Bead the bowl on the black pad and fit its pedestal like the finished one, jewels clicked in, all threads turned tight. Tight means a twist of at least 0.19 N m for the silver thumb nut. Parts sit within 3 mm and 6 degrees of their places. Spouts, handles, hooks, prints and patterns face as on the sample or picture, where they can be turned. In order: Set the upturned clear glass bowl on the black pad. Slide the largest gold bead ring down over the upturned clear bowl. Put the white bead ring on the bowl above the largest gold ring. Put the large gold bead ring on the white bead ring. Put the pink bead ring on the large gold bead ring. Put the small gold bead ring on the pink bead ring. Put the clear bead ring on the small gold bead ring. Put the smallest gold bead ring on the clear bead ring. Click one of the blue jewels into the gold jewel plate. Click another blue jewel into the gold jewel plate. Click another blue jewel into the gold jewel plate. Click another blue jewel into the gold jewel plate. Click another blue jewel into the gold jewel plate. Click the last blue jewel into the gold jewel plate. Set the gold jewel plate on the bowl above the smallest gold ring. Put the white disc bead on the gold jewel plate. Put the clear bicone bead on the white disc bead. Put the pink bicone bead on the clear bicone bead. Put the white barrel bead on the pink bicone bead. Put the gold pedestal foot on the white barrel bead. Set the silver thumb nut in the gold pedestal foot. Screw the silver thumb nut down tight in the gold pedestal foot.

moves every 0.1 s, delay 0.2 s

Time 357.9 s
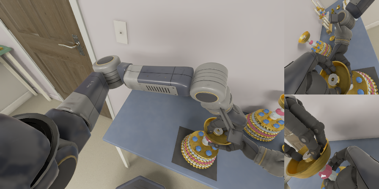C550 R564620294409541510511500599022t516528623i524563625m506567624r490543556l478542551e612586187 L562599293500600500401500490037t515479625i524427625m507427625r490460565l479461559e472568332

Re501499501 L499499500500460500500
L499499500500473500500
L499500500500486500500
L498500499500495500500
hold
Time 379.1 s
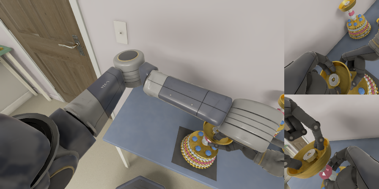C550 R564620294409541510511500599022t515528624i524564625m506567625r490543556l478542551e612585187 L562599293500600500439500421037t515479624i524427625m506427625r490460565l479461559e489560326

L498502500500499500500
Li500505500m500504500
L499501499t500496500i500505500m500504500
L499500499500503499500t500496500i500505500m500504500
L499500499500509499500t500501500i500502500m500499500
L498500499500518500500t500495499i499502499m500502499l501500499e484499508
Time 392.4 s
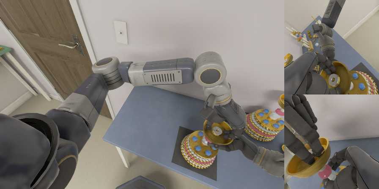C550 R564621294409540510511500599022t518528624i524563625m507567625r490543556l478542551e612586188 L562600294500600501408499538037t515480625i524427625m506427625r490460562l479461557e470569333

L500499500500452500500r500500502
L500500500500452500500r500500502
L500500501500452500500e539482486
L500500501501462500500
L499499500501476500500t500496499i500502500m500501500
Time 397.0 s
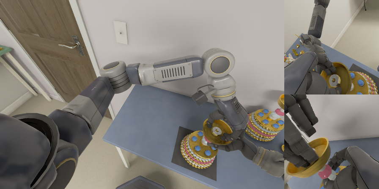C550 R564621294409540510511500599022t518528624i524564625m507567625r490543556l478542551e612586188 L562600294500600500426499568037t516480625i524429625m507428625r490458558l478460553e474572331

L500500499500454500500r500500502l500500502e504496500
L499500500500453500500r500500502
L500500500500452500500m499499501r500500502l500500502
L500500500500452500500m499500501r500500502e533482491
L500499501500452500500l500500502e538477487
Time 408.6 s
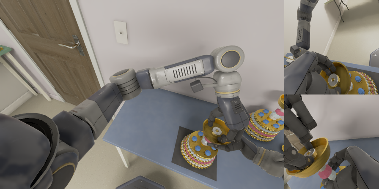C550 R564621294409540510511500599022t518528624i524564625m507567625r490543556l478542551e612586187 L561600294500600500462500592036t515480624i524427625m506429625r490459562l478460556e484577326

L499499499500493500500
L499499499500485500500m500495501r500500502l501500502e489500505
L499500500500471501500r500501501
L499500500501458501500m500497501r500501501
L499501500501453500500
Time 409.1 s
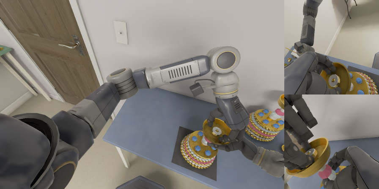C550 R564621294409540510511500599022t518528624i524564625m507567625r490543556l478542551e612586188 L561600294500600500446500584038t515480624i524427625m507426625r490459565l479460559e481577328

L499501500500452500500e480496507
L500501500500451500500m499500500
L500501500500451500500
L500500499500452500500m499501500
L500500500500452500500
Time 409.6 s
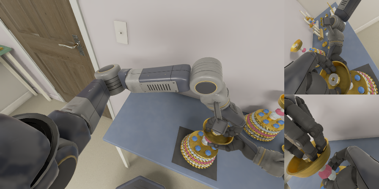C550 R564621295409540510511500599022t518528624i524564625m507567625r490543556l478542551e612586188 L562600294500600500401500510038t515480624i524427625m507425626r490460566l479460559e471576331

L500500500500451500500e534485491
L499499500500453500500m500501500
L499499500501465500500
L499500500500479501500t500496500i500504500m500504500
L499501500500489501500m500505500e511493495
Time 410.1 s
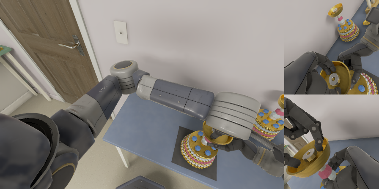C550 R564621295409540510511500599022t518528624i524564625m507567625r490543556l478542551e612586188 L562600294500600500425500434038t515480624i524427625m506426626r490460566l479460559e485570328

L499502500500495500500t500496500i500505500m500505500e503489500
L499501500500500500500t500496500i500505500m501505500e498491502
L498500500500503500500t500496500i500505500m501505500e496493503
L498500499500508500500t500496500i499505500m500501500e492496505
L499500499500516500500i499502500m500503499
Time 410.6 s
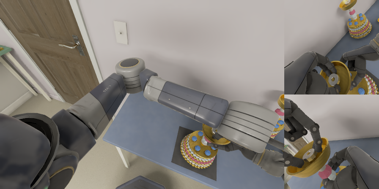C550 R564621295409540510511500599022t518528624i524564625m507567625r490543556l478542551e612586188 L562601294500600500440500420027t516475624i524433625m506433626r490460566l479460559e490567325

L498500499499531500500t500489497i499506498m499507497r500500498l500500499e473513511
L498500499499545501500t501481494i499510497m500511496r500500497l500500497
L498500499500549500500t500479493i498511496m500512495
L498499499500548499500t499479493i498512496m500513495r500500497l501500497
Rm500492498 L498499499499537499500t498480493r500500497e480509504
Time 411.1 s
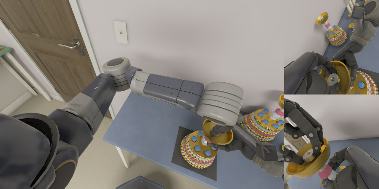C550 R564621294409540510511500599022t518528624i524564625m507567625r490543556l478542551e612586188 L562601294499600500407499464022t518472624i524435625m506434625r490460564l479460557e479569330

L499499499499524499500t497480493l501499498
L499499499500512499500r500500497l500500498
L498499499500504499500
L498499499500501500500t496479493i499511497r500499497l500500498
hold
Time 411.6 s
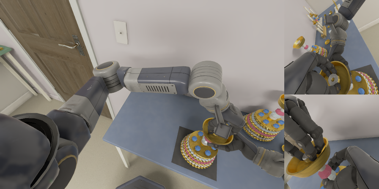C550 R564621294409540510511500599022t519528624i524564625m508567625r490543556l478542551e612586187 L562601294500600500401500512022t518472624i524435625m506435625r490460560l479460554e470574332

L499499499500501500500
L498499499500506500500t496479493r499499499l500499499
L498499499500513500500
L498499500500526500500
L498499500500540500500t496479493r500499499l500499499
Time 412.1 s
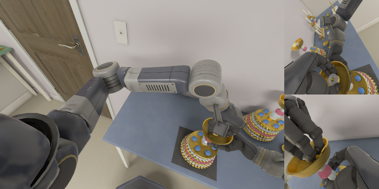C550 R564621294409540510511500599022t519528624i524564625m508567625r490543556l478542551e612586187 L561601294500600500402500519022t517472624i524436625m506434625r490459557l479459552e470574332

L498500500500548500500
L499499500500551500500
L499499499500543500500e529492492
L499499499500529500500t494479493m500511496r500499499
L498499499500515500500
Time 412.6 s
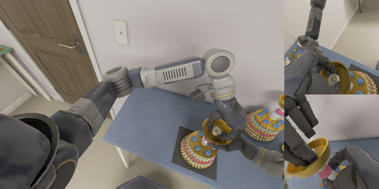C550 R564621294409540510511500599022t519528624i524564625m508567625r490543556l478542551e612586187 L561601294500600500444500583021t519472624i524436625m505435625r490458556l478458551e478577329

L499499500500505499500
Lt491479493i498507498
hold
Lt493480494i499507498
Lt495490497i500503499m501505498
Lt500501500i501500500m500501500
Lt500502500i500498500m500498500
Lt499503500i500497500m500497500
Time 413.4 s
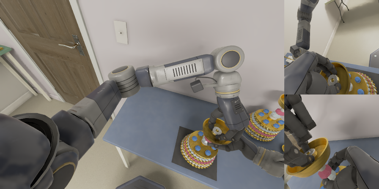C550 R564621294409540510511500599022t519528624i524564625m508567625r490543556l478542551e612586187 L561600294500600499461501592021t519472624i524438625m505435625r490457556l478458551e483575327

Lt499503500i500496500m500496500
Lt498505500i500493500m500494500r500502502l500501502
Lt497505500i499493500r500501503l500501503
Lt496502500m501494500r500502507l501502506
Lm501494500l500501504
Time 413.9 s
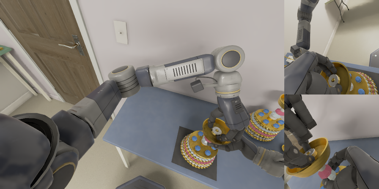C550 R564621294409540510511500599022t519528624i524564625m508567625r490543556l478542551e612586187 L561600294500600500461500592030t519477624i525432625m505432625r490458556l478458551e483575327

Lm501494500r500501503l500500503
L499500499t499500500m501494501r500500502l500500502
L499500500m501494501r500500502
L499499500500496500500m501494501r500500502
L499499500500490500500m500494501r500500502l501500501
L499500500501475500500r500500502
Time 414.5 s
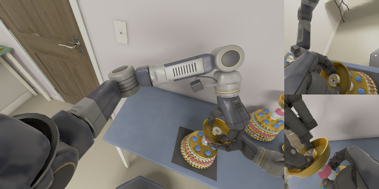C550 R564621294409540510511500599022t519528624i524564625m508567625r490543556l478542551e612586187 L561600294500600500461500592036t515479624i523427625m507428624r490460564l478460558e483574327

L499500500501458501500m499498501e473502509
L498500499500451500500l500501501
L499501499500451500500m499501501
L499501499500452500500m499502501e494501501
L500501500500451500500e510520492
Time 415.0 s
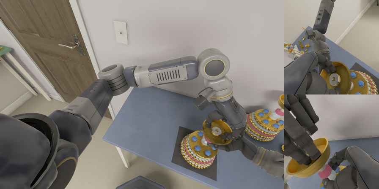C550 R564621294409540510511500599022t519528624i524564625m508567625r490543556l478542551e612586188 L561600294499600500423499564039t515479624i523427625m507423625r490460566l479460559e472576331

L500500500500454500500m500502500e521522488
L500500500500466500500
L499500500500480500500
L498501500500491501500m500501499
L498502500
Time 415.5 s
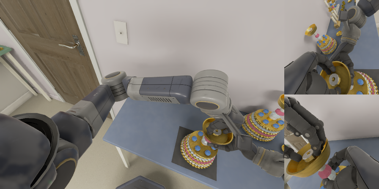C550 R564621295409540510511500599022t519528624i524564625m508567625r490543556l478542551e612586188 L562600294500600500403500477038t515480624i523427625m506426626r490460566l478461560e476581328

hold
hold
Lt500495500i500504500m500504500
hold
Li500504500m500504500
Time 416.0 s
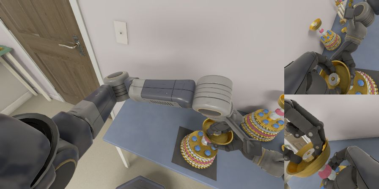C550 R564621295409540510511500599022t519528624i524564625m508567625r490543556l478542551e612586188 L561601294500600500405500470037t515479624i523427625m506428625r490460566l478461560e477581328

Lt500496500i500504500m500505500
Lt500496500i500504500
Lt500496500i500499500m500499500
Lt500493498i500502499m500503498r500500499
Lt501483495i499508498m500509497r500500497l501499498
Lt502474491i498514497m499514495
Li498513496r500500497l501500497
L499499500500502500500t501483495i499509498m500509497r500500497l500500498
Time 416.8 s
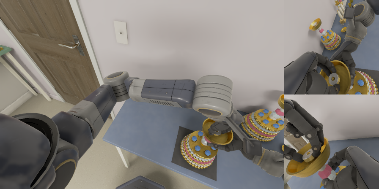C550 R564621294409540510511500599022t519528624i524564625m508567625r490543556l478542551e612586188 L561601294499600500405499470024t515472624i524432625m506433625r490460565l479461559e477581328

L499499500501508499500r500500497l500500498
L499499500500516499500i499508498r500500497l500500498
L499500499500526500500t501480493i499509497m500509496r500500497l501499498
L499500499500533500500t500477492i498511497m500511496l500499498
L499499499500535500500t499475490i498512496m500512495r500499497l500499498
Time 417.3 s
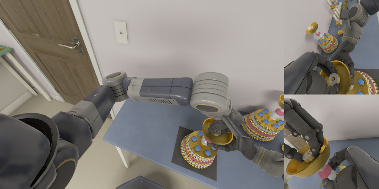C550 R564621294409540510511500599022t519528624i524564625m508567625r490543556l478542551e612586188 L561601294500600500402500482023t517472624i524433625m506434625r490460561l479460555e475582328

L499499499500533500500t497475490l500500498
L498499498500526500500t493475491i499513496m500510496l500499498
L498499497500518499500t490476491i499514496r499499499
L498499498500509500500
Lt489477491i499511497r499498499
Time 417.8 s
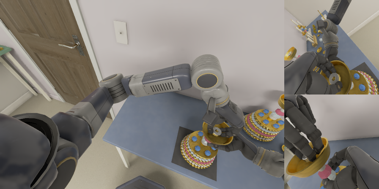C550 R564621294409540510511500599022t519528624i524564625m508567625r490543556l478542551e612586187 L561601294500600500408500539020t524470623i523433625m505436624r490459557l479459552e473584328

L498499500500501500500
hold
L499499500500499500500t495485495i499507498m501508497
L499499501500493500500t498497499i500501499m500502499r500501500e498496502
L499499501500491500500t501501500i500499500m500499500
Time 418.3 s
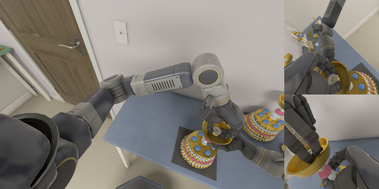C550 R564621294409540510511500599022t519528624i524564625m508567625r490543556l478542551e612586188 L561601294500600500411500546020t522470624i523435625m505435625r490457556l478458551e474585328

L498499501500494500500t500502500i500497500m500498500
R498503499 Lt500503500i499496500m500497500
R498501499 L499500500t499506500i499495500m500496500r500500501l500500501
R498499500t493509497i500498499m499494498 Lt496507500i500494500m501494500r500501502l501502503
R498498500t499502500i500499500m500498500 Lt494505500i501497500m501496500r500501506l501503504
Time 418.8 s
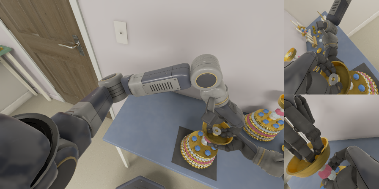C550 R564621294409540510511500599022t519528624i524564625m508567625r490543556l478542551e612586188 L561601294500600500407500536026t523473624i523431625m505432625r490458556l478458551e472584329

R498497499t501499500i500501500m500501500 L498496499r500501504l501503504
R498496499t500498500i500503500m500503500 L498487498t496501501m501497501r500500503l500501505
R498495499t500497500i500504500m500504500 L497480497i500500501r500500502
Rt500495500i500506500m500505500r500500501l500499501 L492478495m500499500r500500502l500499503
Rt500485500i500516500m500513500r500499502l501498503 L484478492r500500502
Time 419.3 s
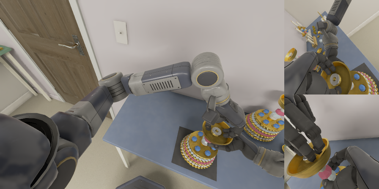C550 R563620294409541510511500599027t518526624i524566625m508569625r490543556l478542551e612585187 L561598294500600500407500537037t517479624i524427625m506427625r490460561l479462557e473582328

Rt499483500m499511500r500498506l501498506 L473480487m500501500r500500502
Rt498489500i500509500m499508500r500499504l500499503 L464482483r500500502e485492506
Rt499497500l501498503 L462482481r500500502
R502499499t499502500r500500502l501499503 L464483481
R511497498l501499503 L472487485
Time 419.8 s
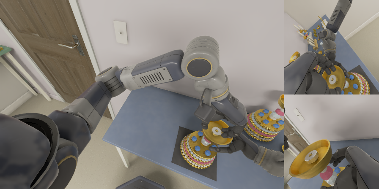C550 R563619294409541510511500599059t516509624i524583625m507582625r490541561l478540556e612585187 L550587289500600500407500536038t516480625i524427626m506426625r490460565l478461559e470577331

R520496497r500500502 L481491490
R524495497r500500502l500500502e501495499 L490496495
R525494497r500500502e503492500
R526493497 L499500499
R527490496r500499501
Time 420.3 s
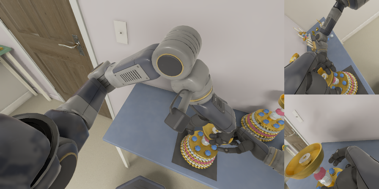C550 R571618293409541510511500599057t515511624i524583625m507583625r490541564l479539559e612584186 L538580282500600500407500536038t516480625i524427626m506427625r490459566l478461559e466575333

R530486496r500499501
R531485496e500502501
R526487497e500505503
R518491497e500505503
R508495498
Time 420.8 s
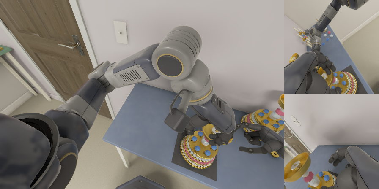C550 R588612291409541510511500599057t515511624i524583625m507583625r490540566l479539560e613582186 L538581282500600500407500537038t516480625i524427626m506427625r490459566l478461559e466575333

hold
hold
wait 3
R498500500
hold
hold
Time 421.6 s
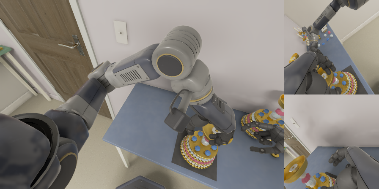C550 R593610291409541510511500599057t515511624i524583625m507583625r490540566l479539560e612583186 L538581282500600500407500537038t516480625i524427626m506427625r490459566l478461559e466575333

L510505505
L523511511
L533516516
L538520519
L536520518
L529519514e511504496
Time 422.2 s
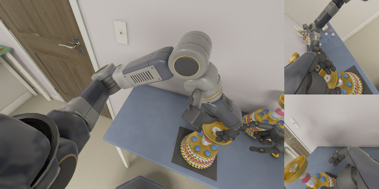C550 R593610291409541510511500599057t515511624i524583625m507583625r490540566l479539560e613583187 L547585286500600500407500537038t516480625i524427626m506427625r490459566l478461559e469577331

L517518508
L507516504
L501510501
hold
hold
